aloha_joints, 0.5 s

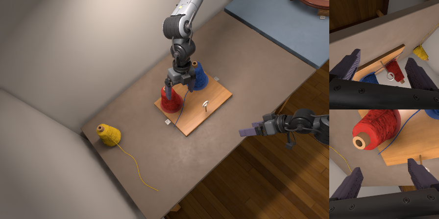R joints 49 56 -60 92 -62 -22 27, 552 -323 181, 34 14 -93, -94 15 -32, 94. L joints 21 29 -74 100 2 -36 -17, 416 -47 85, 54 -54 -64, 78 3 63, 94. Torso joints 519. Base. Camera 734 125 1056, -9 -43 -90, -81 56 -19
[0.363, 0.506, -1.294, 1.747, 0.041, -0.625, -0.301, 1.00, 0.859, 0.970, -1.043, 1.600, -1.088, -0.391, 0.479, 1.00, 0.519, 0.000, 0.000, 0.000]

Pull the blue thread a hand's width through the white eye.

[0.524, 0.485, -1.499, 1.704, 0.129, -0.577, -0.772, 1.00, 0.866, 0.700, -1.015, 1.260, -1.116, -0.536, 0.926, 1.00, 0.519, 0.000, 0.000, 0.000]
